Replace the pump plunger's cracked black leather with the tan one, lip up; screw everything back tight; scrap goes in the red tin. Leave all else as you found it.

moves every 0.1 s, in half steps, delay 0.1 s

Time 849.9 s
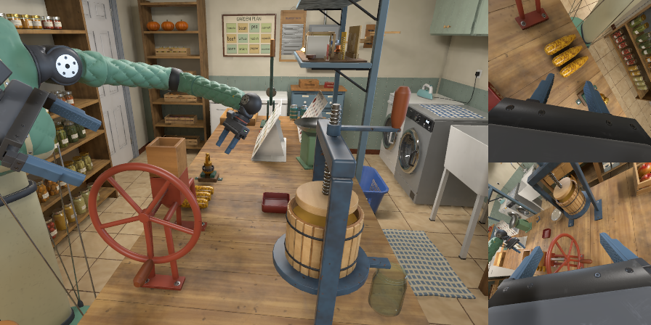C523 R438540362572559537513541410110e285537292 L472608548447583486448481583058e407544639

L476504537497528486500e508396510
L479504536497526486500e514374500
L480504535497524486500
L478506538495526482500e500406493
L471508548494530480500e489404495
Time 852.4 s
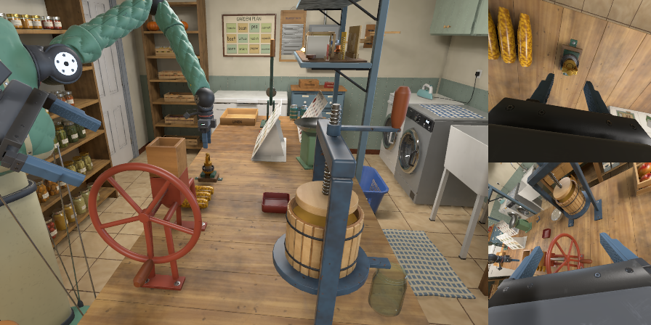C523 R438540362572559537513541410110e285537292 L454617582500600500511500599058e392462634

L496590500500518500500
L497580501500508500500
L497560501
L496542500
L495518497501500498500
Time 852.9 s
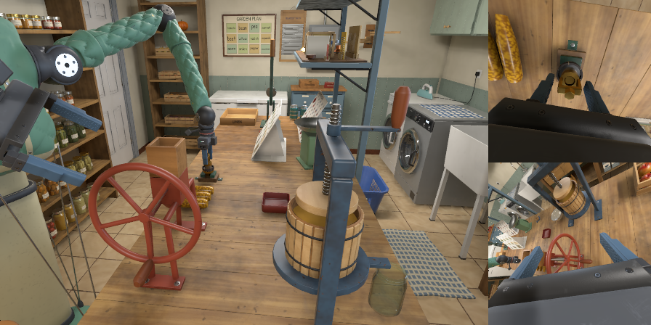C523 R438540362572559537513541410110e285537292 L453638582500600499522501598058e400480637

hold
hold
L497496501500500500460
L499498502500500500460
L499498502500500500460
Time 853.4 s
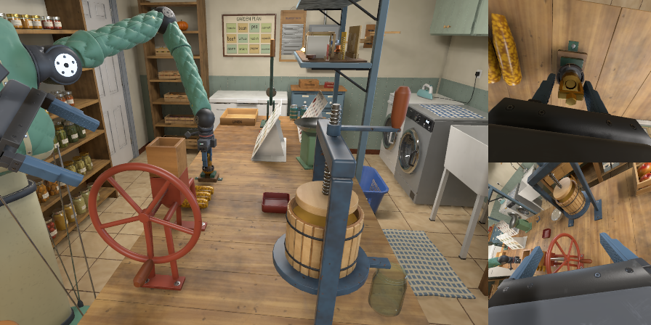C523 R438540362572559537513541410110e285537292 L453639582500600500522500598043e401482638

L497498498500500500461
hold
hold
L497498498500486500500
L498498499500468500500
L498498499500436500500
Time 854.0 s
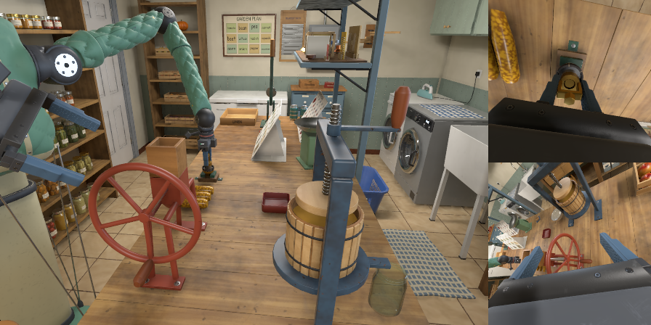C523 R438540362572559537513541410110e285537292 L453639582500600500515500599039e401482638

L498498499500408500500
L498498499500392500500
L498498499500388500500
L498498499500388500500
L498498499500388500500
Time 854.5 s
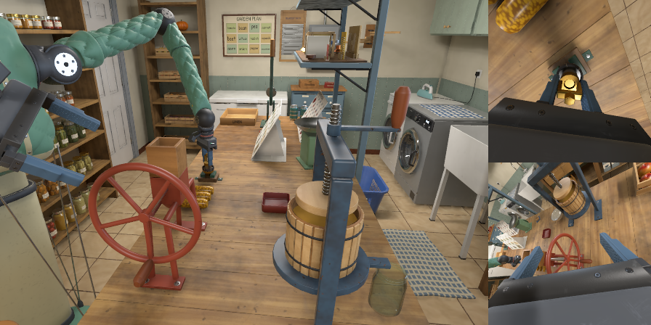C523 R438540362572559537513541410110e285537292 L453639582500600500427500568039e400484639

L498498499500388500500
L497498501500386500500
L497498501500388500500
L497498501500388500500
L496498500500390500500
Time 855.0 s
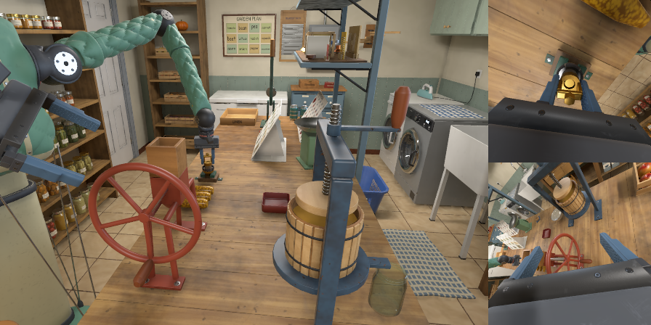C523 R438540362572559537513541410110e285537292 L453639582500600500402500482039e399485640

L496498500500390500500
L496498500500390500500
L496498500500388500500
L496498500500388500500
L496500500500388500500
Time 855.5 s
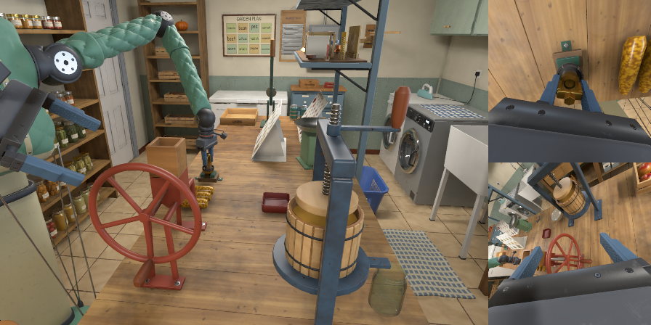C523 R438540362572559537513541410110e285537292 L453639582500600500473500404039e397486642

L496500500500388500500
L496500500500392500500
L494500498500388500500
L494500498500388500500
L495500497500390500500
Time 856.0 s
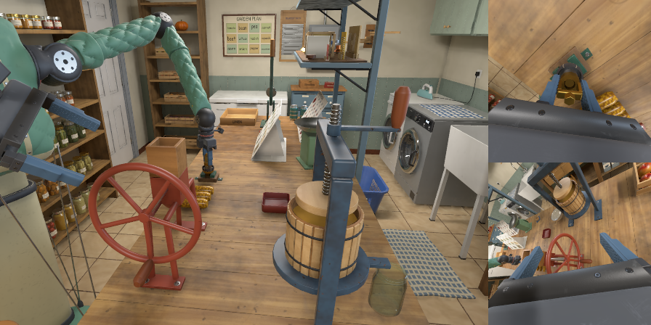C523 R438540362572559537513541410110e285537292 L453639582500600500561500420039e396487642

L495500497500392500500
L495500497500390500500
L495500497500396500500
L497500498500434500500
hold
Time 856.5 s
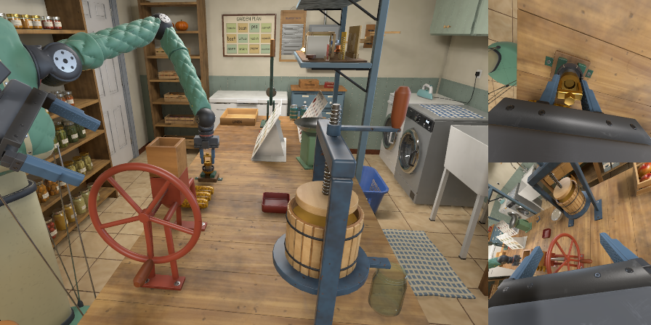C523 R438540362572559537513541410110e285537292 L453639582500600500600500506039e395489643

L497500498500496500500
hold
hold
L497500498500502500510
hold
hold
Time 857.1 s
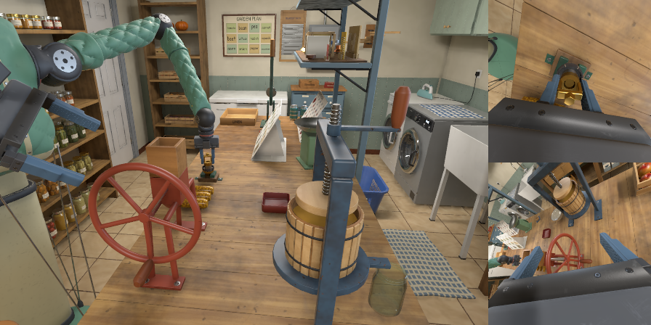C523 R438540362572559537513541410110e285537292 L453639582500600500600500508047e395489643

L497500498
L496496500500508500500
L496496500500546500500
L497496501500588500500
L497496501500608500500
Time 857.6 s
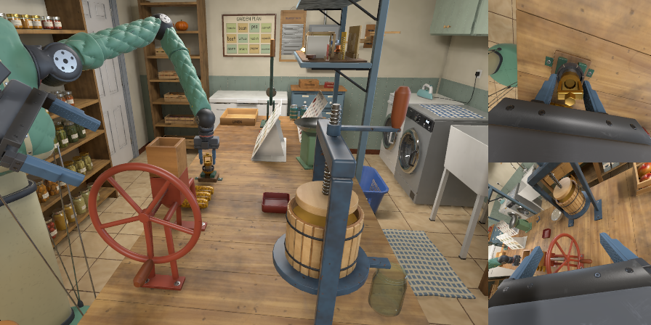C523 R438540362572559537513541410110e285537292 L453639582500600500597500476049e396489643

L498496499498612499500
L498496499498612499500
L497496501501614498500
L496496500501612498500
L497498498500612500500e506514502
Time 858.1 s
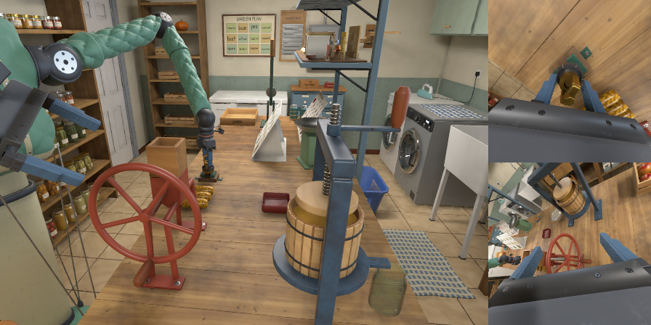C523 R438540362572559537513541410110e285537292 L453639582500600500528500404049e397487642

L497498501500610500500
L497498501500614500500
L497496501500612500500
L497496498500612500500
L497496498500614500500
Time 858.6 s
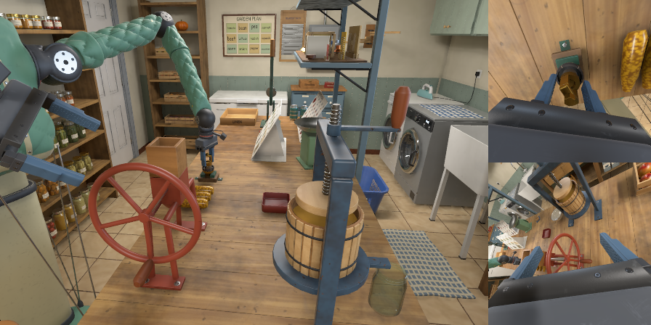C523 R438540362572559537513541410110e285537292 L453639582500600500440500420049e398487641

L496496500500612500500
L497496501498612499500
L498496499498612499500
L498498499501612498500
L497496501501612498500
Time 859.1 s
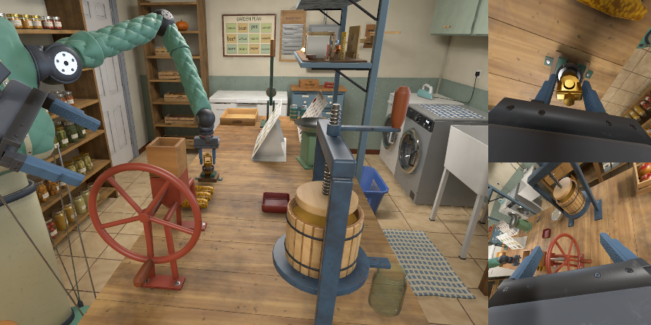C523 R438540362572559537513541410110e285537292 L453639582500600500401500511049e399485640

L497496501500614500500
L497496501500614500500
L497498501500612500500
L498496499500612500500
L497496498500612500500
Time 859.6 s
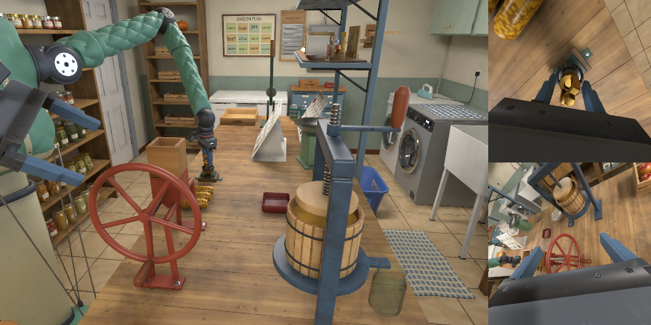C523 R438540362572559537513541410110e285537292 L453639582500600500468500595049e401483638

L496496500501608498500
L496496500501580498500
L496496500500548500500
L497496501500522500500
hold
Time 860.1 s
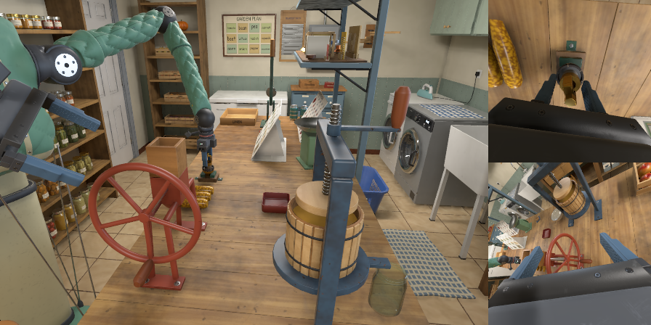C523 R438540362572559537513541410110e285537292 L453639582500600500531500595049e402481637

L498496499500500500500
L497496498500500500460
L497496498500500500460
L496496500500500500460
L497496498500500500490
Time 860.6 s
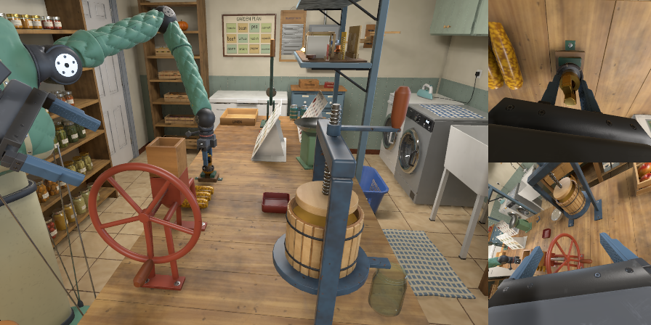C523 R438540362572559537513541410110e285537292 L453639582500600500531500595036e402481637

L497496498500498500490
L497496498500486500490
L496496500500470500500
L496494500500440500500
L496496500500410500500
L496496500500396500500
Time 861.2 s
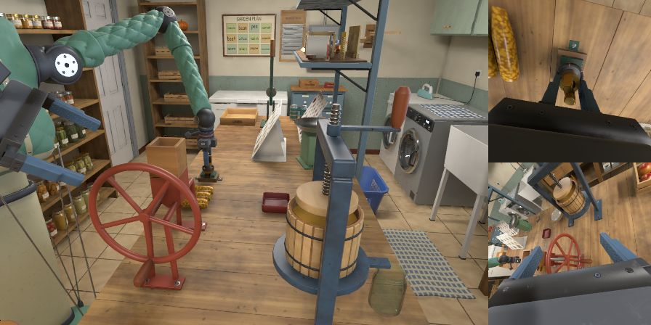C523 R438540362572559537513541410110e285537292 L453639582500600500508500600035e401482637

L496496500500394500500
L496496500500394500500
L497496498500396500500
L497496498500394500500
L497496498500392500500
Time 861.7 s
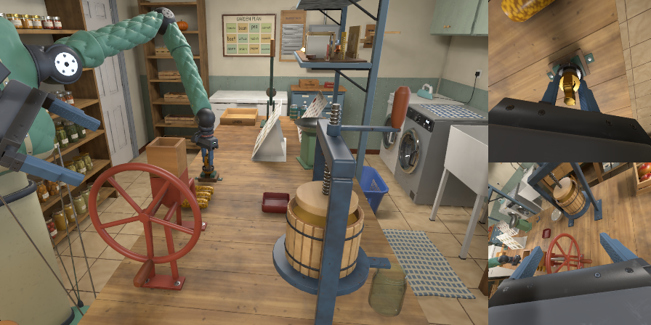C523 R438540362572559537513541410110e285537292 L453639582500600500423500563035e400483639

L496496500500396500500
L496496500498394499500
L496496500498394499500
L496496500500394500500
L497496498500396500500
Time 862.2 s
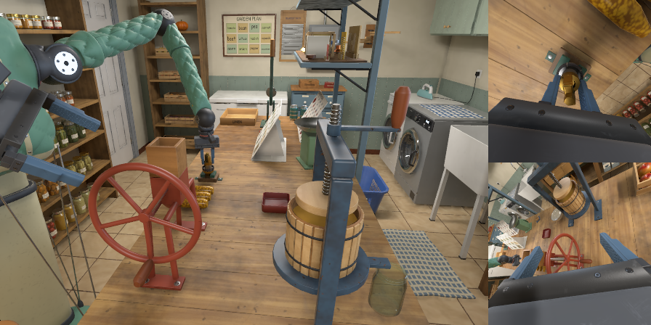C523 R438540362572559537513541410110e285537292 L453639582500600500405500470035e399484640

L497496498500392500500
L496496500500394500500
L496496500500396500500
L496496500500394500500
L496498500500394500500
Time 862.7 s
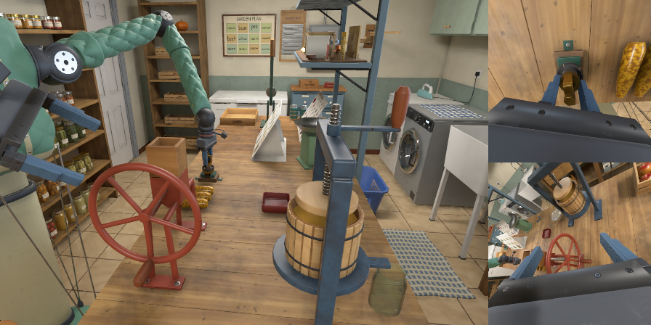C523 R438540362572559537513541410110e285537292 L453639582500600500471500404035e397486641

L496498500500396500500
L496498500500396500500
L496498500500394500500
L496498500500394500500e497524508
L496498500500394500500
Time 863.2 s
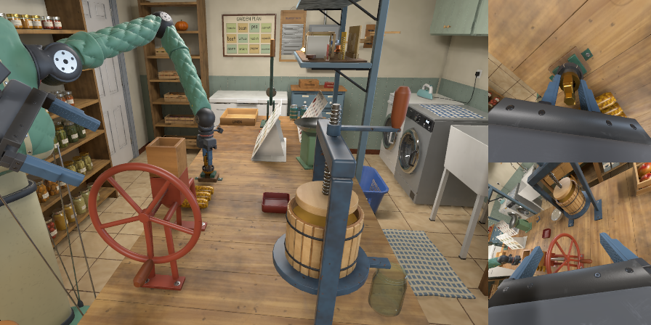C523 R438540362572559537513541410110e285537292 L453639582500600500563500422035e396487642

L496498500500394500500
L496498500500394500500
L496498500500402500500
L496498500500438500500
hold
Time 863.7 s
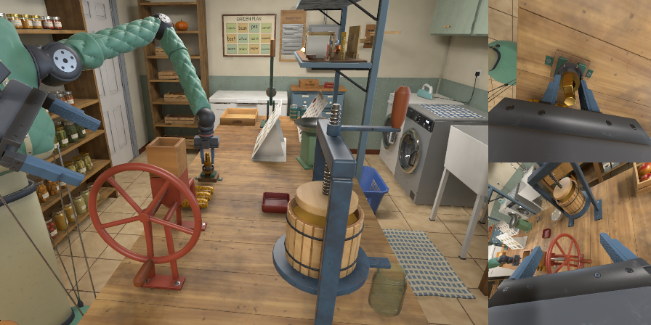C523 R438540362572559537513541410110e285537292 L453639582500600500600500507035e395489644

hold
hold
L496498500500500500514
hold
hold
hold
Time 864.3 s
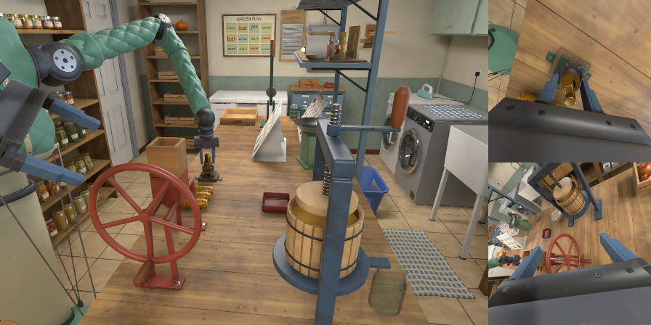C523 R438540362572559537513541410110e285537292 L453639582500600500598500517049e395489644

L498496499500526500500
L498496499500570500500
L497496501500600500500
L497496501500610500500
L496498500501612498500
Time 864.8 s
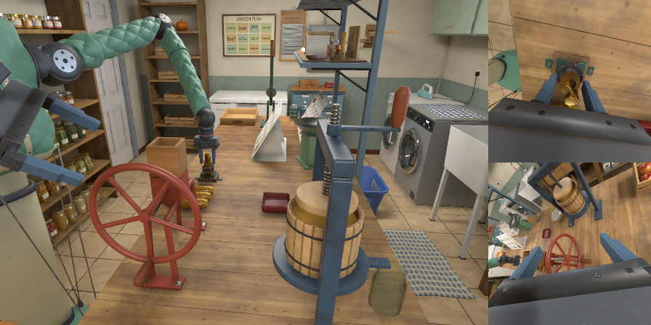C523 R438540362572559537513541410110e285537292 L453639582500600500597500474049e395488643

L496498500501610498500
L497496501500610500500
L498496499500612500500
L498496499500612500500
L497496498500612500500
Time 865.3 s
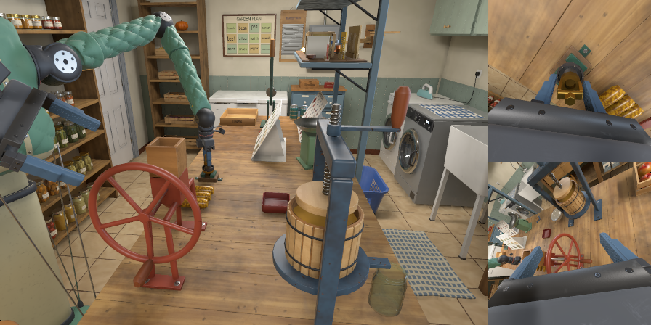C523 R438540362572559537513541410110e285537292 L453639582500600500527500404049e397487642

L496496500500612500500
L497496501500612500500
L497498501500614500500
L497498501500610500500
L498496499500610500500
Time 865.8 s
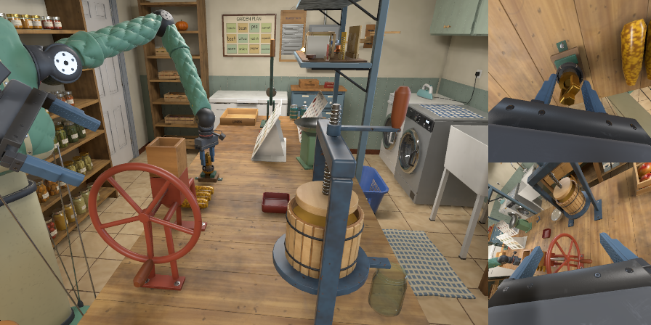C523 R438540362572559537513541410110e285537292 L453639582500600500431500428049e398485641

L498496499500610500500
L496496500500610500500e504512500
L496496500500610500500
L498496499500614500500
L498496499500612500500
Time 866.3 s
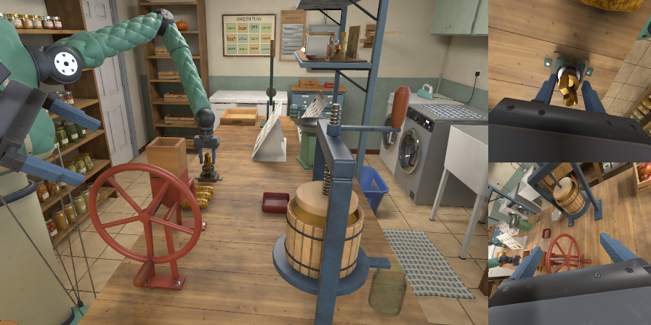C523 R438540362572559537513541410110e285537292 L453639582500600500402500522049e399484640

L497496501500610500500
L497496501500612500500
L497496501500614500500
L496498500500610500500
L496498500500610500500
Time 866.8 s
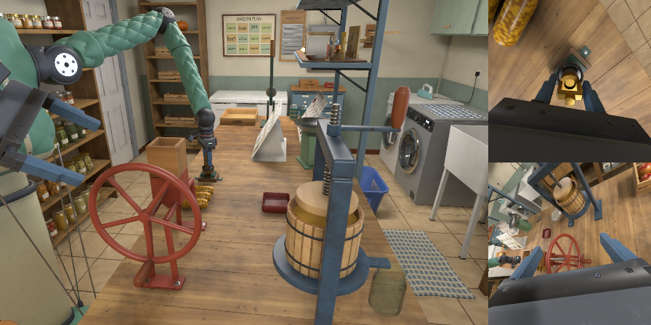C523 R438540362572559537513541410110e285537292 L453639582500600500469500595049e400482638

L497496498500612500500
L498496499500596500500
L497496501500566500500
L497496501500534500500
hold
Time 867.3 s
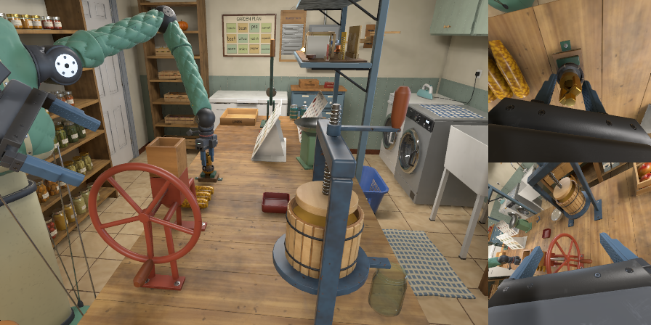C523 R438540362572559537513541410110e285537292 L453639582500600500556500583049e402481637

hold
hold
L496496500501500498460
L496496500501500498460
L498496499500500500460
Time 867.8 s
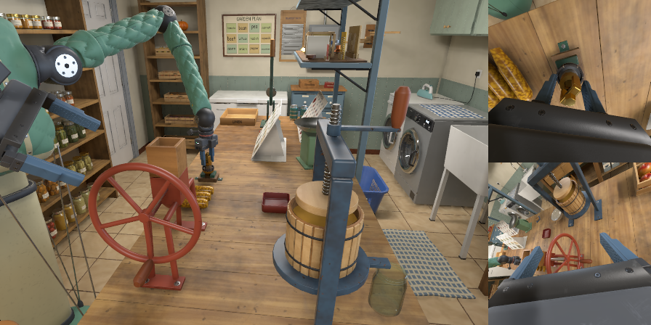C523 R438540362572559537513541410110e285537292 L453639582500600500558500582037e402481637

L497496498500500500490
L497496498500494500490
L497494498500480500490
L497494498498454499500
L497494498498422499500
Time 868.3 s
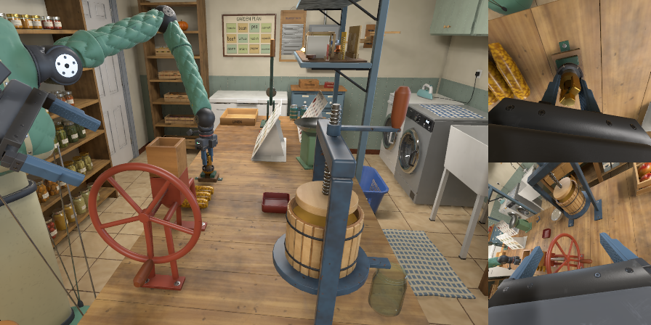C523 R438540362572559537513541410110e285537292 L453639582500600500549500587035e402481637

L497494498498400499500
L497494498498394499500
L497494498498392499500
L497494498498394499500
L497494498498392499500
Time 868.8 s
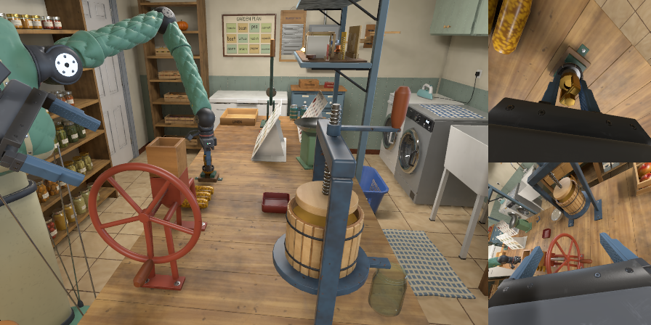C523 R438540362572559537513541410110e285537292 L453639582500600500460500592035e400482638

L496496500498392499500
L496496500498392499500
L496496500498392499500
L496496500498392499500
L496496500498390499500
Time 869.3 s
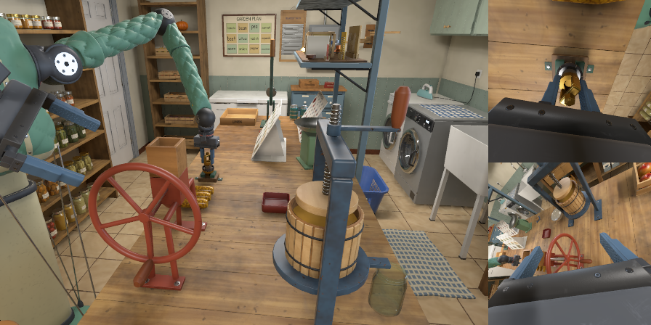C523 R438540362572559537513541410110e285537292 L453638582500600500400500506035e399484640

L496496500501392498500
L496496500501394498500
L496496500501390498500
L496496500501392498500
L496496500501394498500
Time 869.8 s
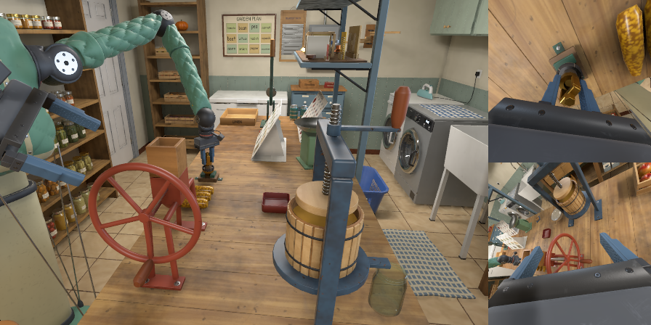C523 R438540362572559537513541410110e285537292 L453638582500600500433500426035e398485641

L496496500500392500500
L494496498500392500500
L494496498500390500500
L494496498500390500500
L494496498500394500500
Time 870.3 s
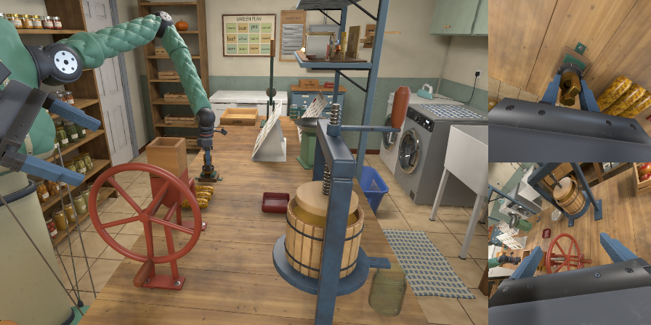C523 R438540362572559537513541410110e285537292 L453638582500600500535500406035e396486642

L494496498500392500500
L494498498500392500500
L494498498500392500500
L494498498500392500500
L495498497500416500500
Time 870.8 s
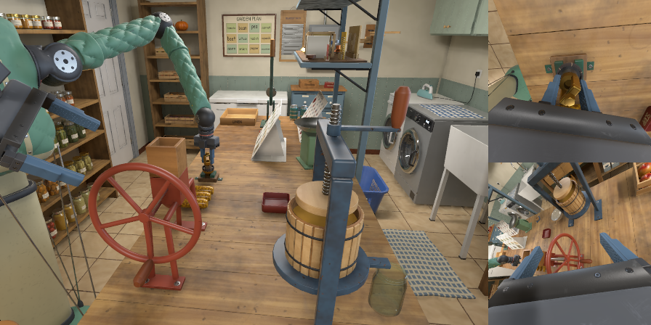C523 R438540362572559537513541410110e285537292 L453638582500600500598500480035e395488643

L495498497500460500500
hold
hold
L495498497500500500514
hold
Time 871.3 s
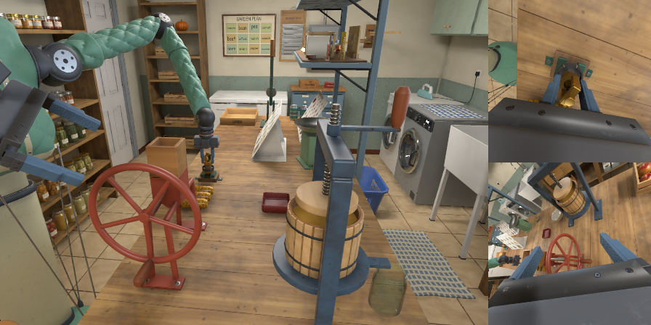C523 R438540362572559537513541410110e285537292 L453638582500600500600500498035e395488643

hold
hold
L497496501500508500500
L496496502500548500500
L497496501500588500500
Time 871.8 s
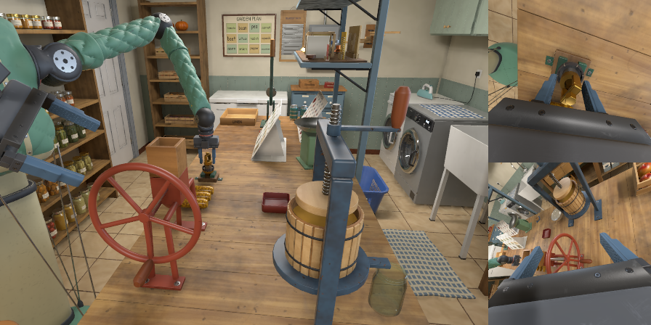C523 R438540362572559537513541410110e285537292 L453638582500600500600500492049e395488643

L497498501500608500500
L498498499500612500500
L498496499501612498500
L498496499501612498500
L496496500500610500500
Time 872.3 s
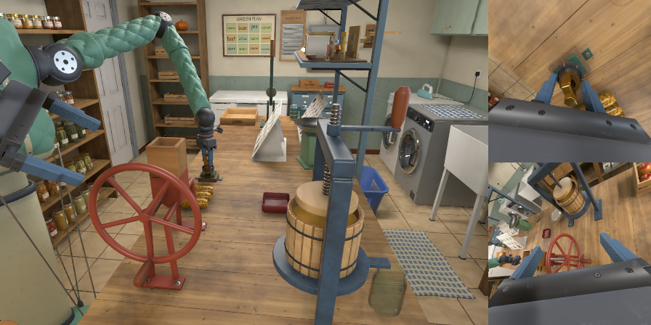C523 R438540362572559537513541410110e285537292 L453638582500600500547500412049e396487642

L496496500500610500500
L497496501500612500500e503512502
L497496501500614500500
L498496499500612500500
L496498500500612500500
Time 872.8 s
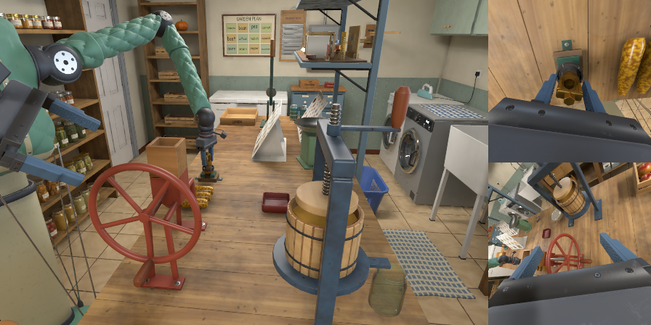C523 R438540362572559537513541410110e285537292 L453638582500600500447500415049e397486642

L498496499500610500500
L497496501500612500500
L497496501500612500500
L496496500498614499500
L497496501498612499500
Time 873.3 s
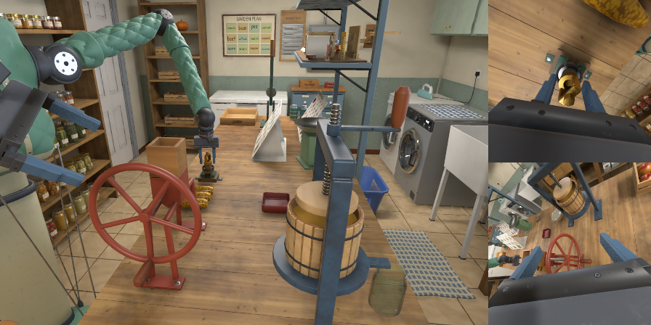C523 R438540362572559537513541410110e285537292 L453638582500600500400500501049e398484640

L498496499500614500500
L498496499501610498500
L496498500501614498500
L496498500500612500500
L498496499500610500500
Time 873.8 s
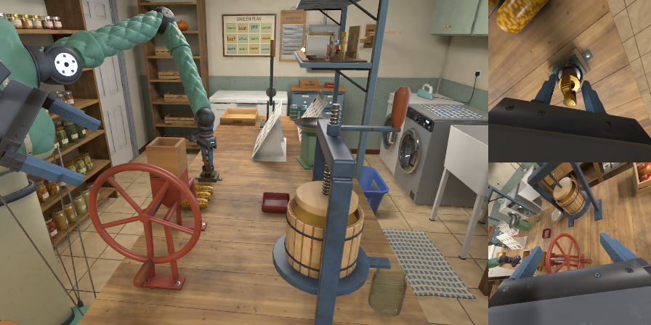C523 R438540362572559537513541410110e285537292 L453638582500600500459500591049e400482638

L498496499500612500500
L496496500500606500500
L496496500500580500500
L497496501501548498500
L497496501501524498500
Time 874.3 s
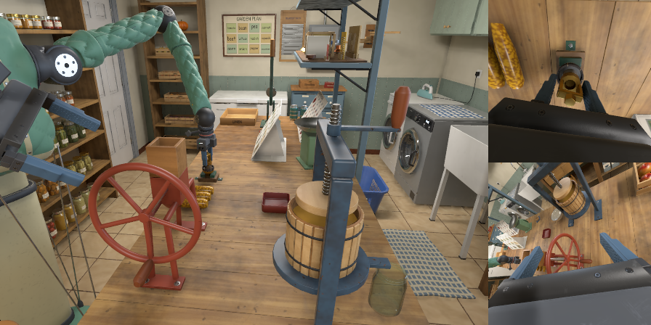C523 R438540362572559537513541410110e285537292 L453638582500600500538500592049e401481637

hold
hold
L497496498500498500460
L498496499500500500460
L497496501500500500460
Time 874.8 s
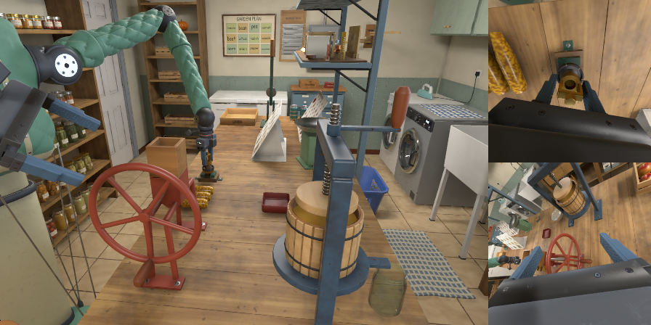C523 R438540362572559537513541410110e285537292 L453638582500600500541500591038e401481637

L497496498500500500490
L497496498500498500490
L497496498500486500490
L497494498500468500500
L497494498500434500500
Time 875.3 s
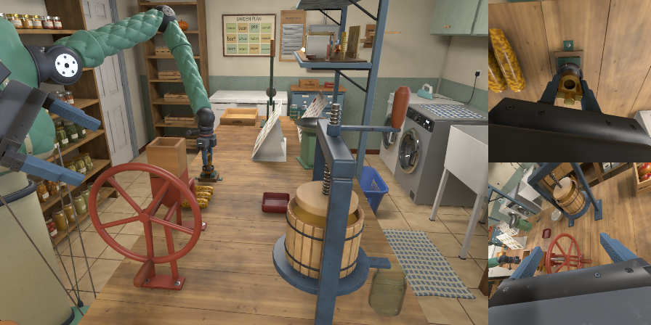C523 R438540362572559537513541410110e285537292 L453638582500600500531500595038e401481637

L497494498500404500500
L497494498500390500500
L497494498500388500500
L496496500500388500500
L496496500500388500500
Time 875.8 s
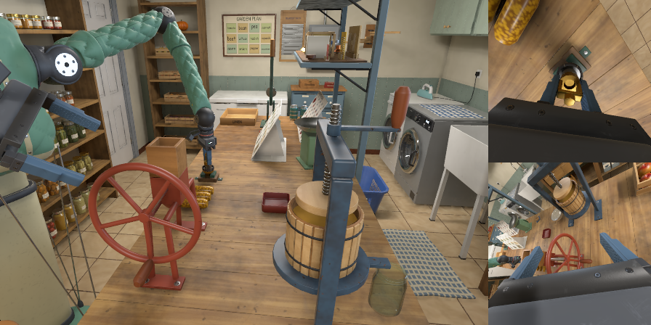C523 R438540362572559537513541410110e285537292 L453638582500600500448500585038e400482638

L496496500500388500500
L496496500498388499500
L496496500498386499500
L496496500498386499500
L496496500498386499500
